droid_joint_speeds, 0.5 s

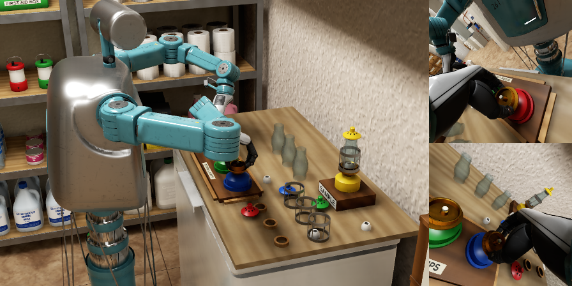R joints 98 44 -99 136 47 -92 103, 432 -158 114, 2 0 -100, 98 -17 2, 44, tips 12 13 124, 21 72 125, 4 71 124. L joints 98 35 -97 95 125 -67 -71, 425 82 115, 0 -1 -100, 53 85 -1, 43, tips 15 -15 124, 21 -74 125, 4 -73 124. Torso joints 295. Base. Camera -37 -1675 957, 22 87 -44, 97 -26 -2

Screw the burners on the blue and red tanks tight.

[0.21, -0.44, -0.19, -0.34, 0.58, -0.42, 1.18, 0.70, 0.000, 0.000, 0.000, 0.000, 0.000, 0.000, 0.000, 0.000, 0.000, -0.01, -0.42, 0.01, -0.47, 0.05, -0.76, -1.02, 0.71, 0.000, 0.000, 0.000, 0.000, 0.000, 0.000, 0.000, 0.000, 0.000, 0.000, 0.000, 0.000, 0.000]
